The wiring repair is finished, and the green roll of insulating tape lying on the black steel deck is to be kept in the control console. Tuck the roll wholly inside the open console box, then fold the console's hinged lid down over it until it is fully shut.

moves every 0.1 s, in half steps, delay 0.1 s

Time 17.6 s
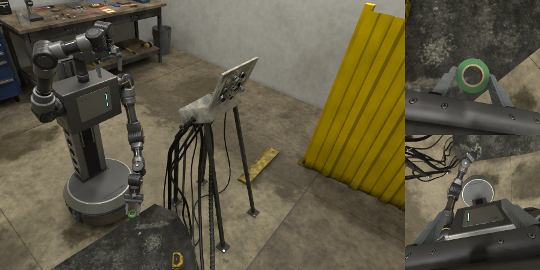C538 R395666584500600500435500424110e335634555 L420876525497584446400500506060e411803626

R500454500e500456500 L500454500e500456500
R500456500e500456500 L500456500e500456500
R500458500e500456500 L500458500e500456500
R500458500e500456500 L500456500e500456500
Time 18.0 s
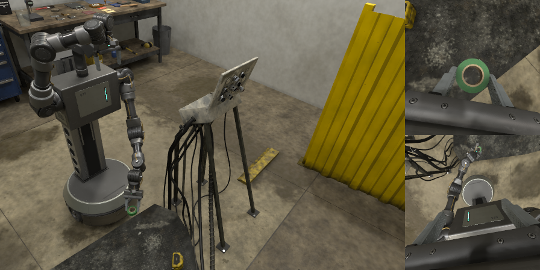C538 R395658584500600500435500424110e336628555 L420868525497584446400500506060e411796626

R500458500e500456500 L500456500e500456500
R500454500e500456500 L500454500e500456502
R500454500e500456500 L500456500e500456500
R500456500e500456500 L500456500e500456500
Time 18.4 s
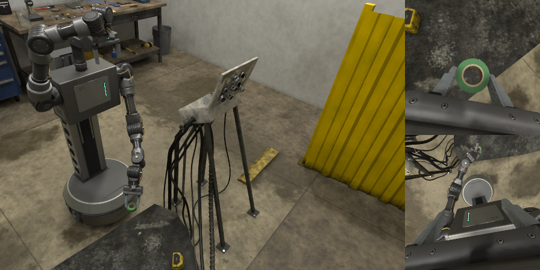C538 R395650584500600500435500424110e336619555 L420859525497584446400500506060e411787626

R498458500e500456500 L500458500e500456500
R500456500e500456500 L500456500e500456502
R500456500e500456500 L500456500e500456500
R500456502e500456500 L500454500e500456502
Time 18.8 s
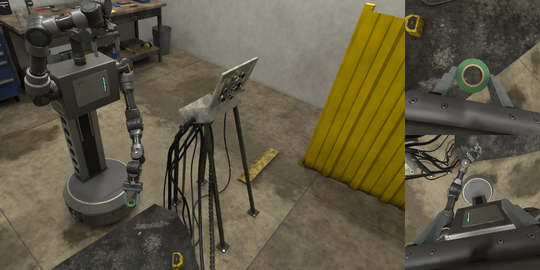C538 R395641584500600500435500424110e336610555 L420850525497584446400500506060e411778626

R500454502e500456500 L500454500e500456502
R500458500e500456500 L500458500e500456500
R500460500e500456500 L500460502e500456500
R500456500e500456500 L500456500e500456500
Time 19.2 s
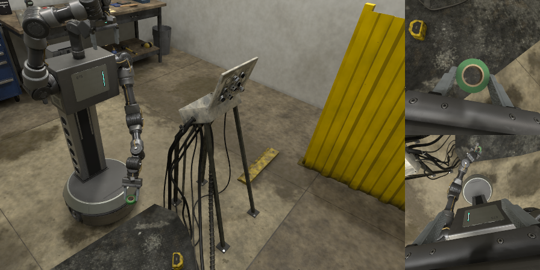C538 R395632584500600500435500424110e336601555 L420841525497584446400500506060e411770626

R500452500e500456500 L500454500e500456502
R498454500e500456500 L500454500e500456500
R498458500e500454500 L498456500e500456500
R500456500e500454500 L500454500e500456500
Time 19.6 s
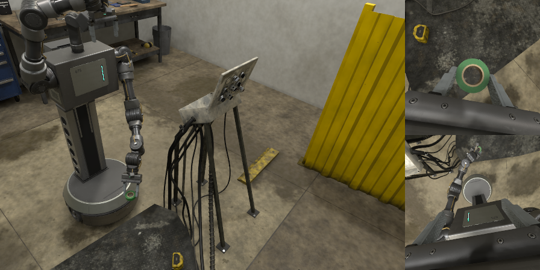C538 R395622584500600500435500424110e336590555 L420831525497584446400500506060e411758626

R500456500e500456500 L500456500e500456500
R500456502e500456500 L500456500e500456500
R500460502e500456502 L500460500e500456498
R500466500e498454504 L500466500e500454496
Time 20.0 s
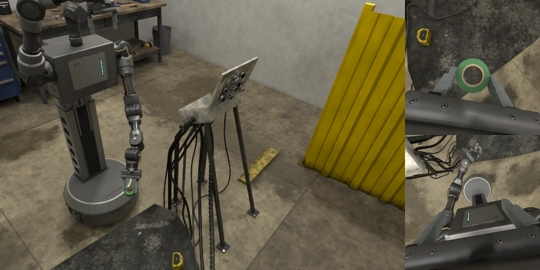C538 R395614584500600500435500424110e336584555 L420824525497584446400500506060e411752626

R500472500e498460506 L500472500e500460496
R500480500e498472504 L500480500e500472498
R500488500e500486500 L500488500e500486500
hold
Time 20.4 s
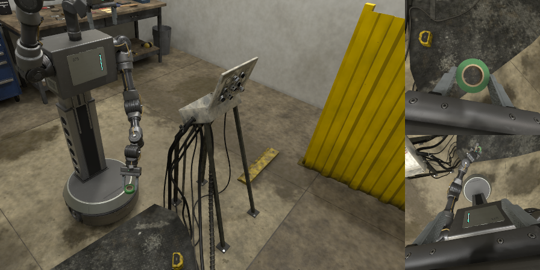C538 R395610584500600500435500424110e335576556 L420819525497584446400500506060e411744625

R500498500
hold
hold
L511476524498504498500
L524452549498510494500
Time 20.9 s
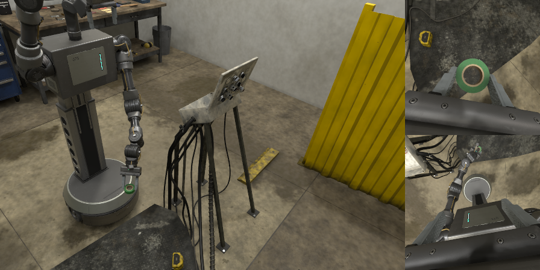C538 R395609584500600500435500424110e335575556 L420818525497584446400500506060e411744627

L536432571496516490500
L537424577496518490500
L539422583496518490500
L539420581498518492500
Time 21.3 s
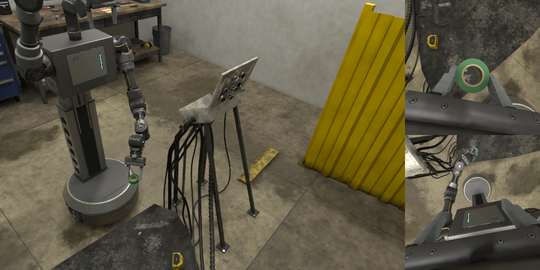C538 R395609585500600500435500424110e335575556 L426807537497583444401506515060e416749641

L539420579498520490500
L541420581498520490500
L541422581496520490500e549490542
L541422581496518490500e580474549
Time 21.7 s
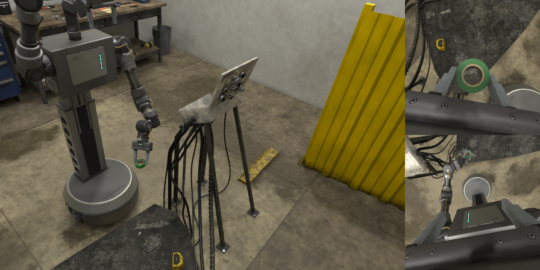C538 R395609584500600500435500424110e335575556 L433791553496582443405514527060e421751653

L541422581498518490500e610454560
L541420581498520492500e626434570
L541420583498520492500e627420580
L539422583498520492500e617408586
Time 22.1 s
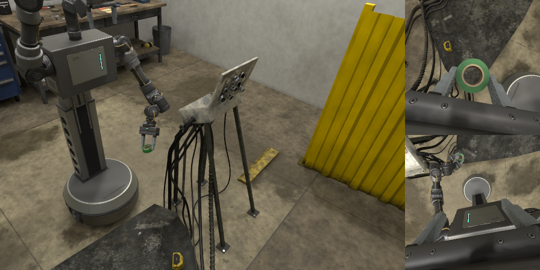C538 R395609584500600500435500424110e335575556 L443773571494581442411522539060e446739669

L539422583498520492500e607398592
L539420581496520492500e593388595
L539422583496520490500e579380599
L543422584496520490500e563376602
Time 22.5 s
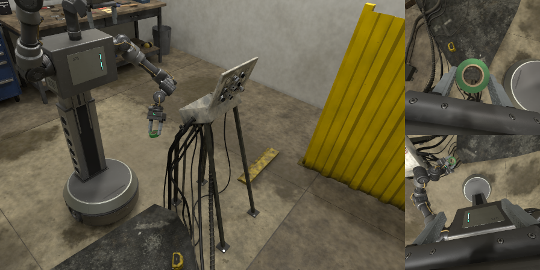C538 R395609584500600500435500424110e335575556 L451758587492580441418529550060e465718688

L545424584496520490500e539390599
L549426584496522490500
L553430586496522490500
L559436586496522490500
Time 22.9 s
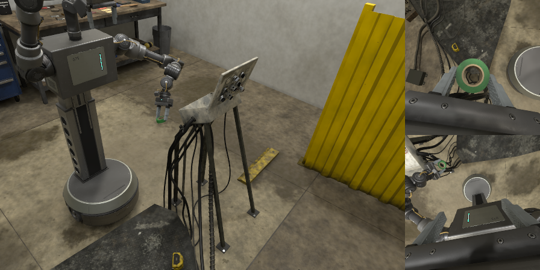C538 R395609584500600500435500424110e335576556 L459745602491580440427536559060e470702702

L563446584496518490500
L571454583496516490500
L579468581496516490500
L585482575496518490500
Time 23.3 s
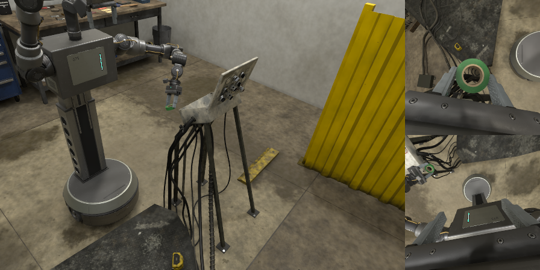C538 R395609584500600500435500424110e335575556 L471733619488579440439542567060e467688720

L592500569496518490500
L596518557498518490500
L585550529498512492500
L570578496
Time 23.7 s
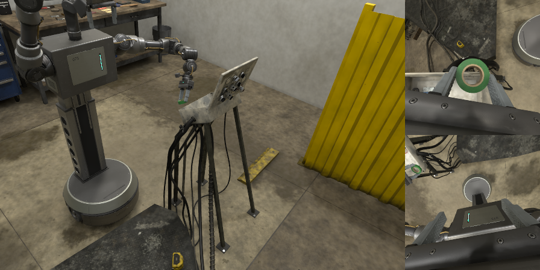C538 R395609585500600500435500424110e335575556 L489732633486578439450547573060e465681726

L555596476
L545594468
L531574471
L521554477
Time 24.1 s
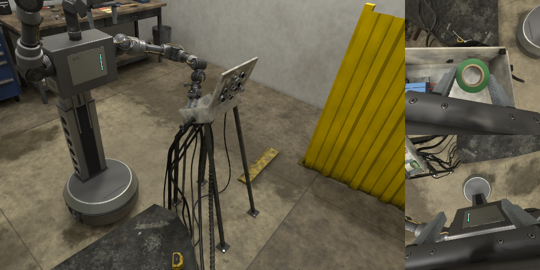C538 R396609584500600500435500424110e335575556 L502749631485578439453549574060e468690716

L515536482
L510528486502500500518
L506518492
L502510496
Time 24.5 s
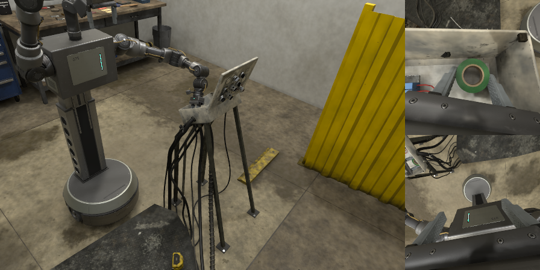C538 R395609585500600500435500424110e335575556 L506758627485578440453548574060e470696708

hold
hold
hold
hold
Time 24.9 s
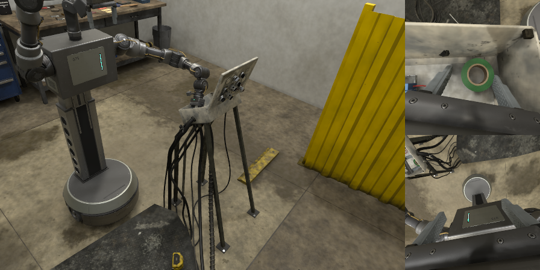C538 R395609584500600500435500424110e335575556 L506759627485579440453548574078e470696708

hold
L486464514
L469426527
L461398537
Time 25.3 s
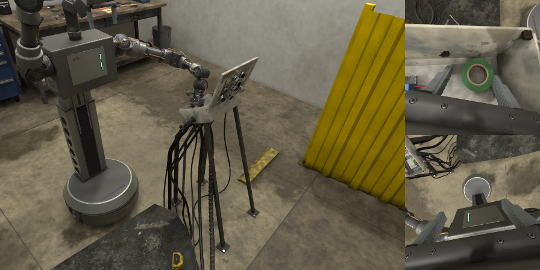C538 R396609584500600500435500424110e335576556 L505757627485579440453548574078e470695710

L467394535500498498503
L493390530500492492500
L521390523502484486507
L554396514505478480500e502448514
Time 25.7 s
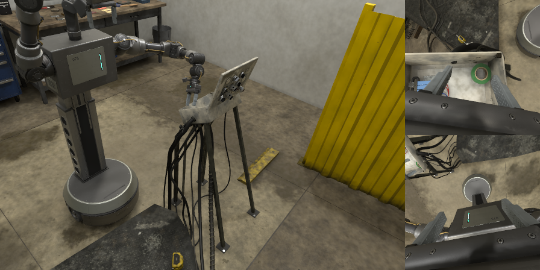C538 R395609585500600500435500424110e335575556 L500737634489579440452549573078e467684721

L574406505505474476504e510452498
L586410501505472474500e516454487
L590410501505470474504e519454481
L590410501505470474500e521452475
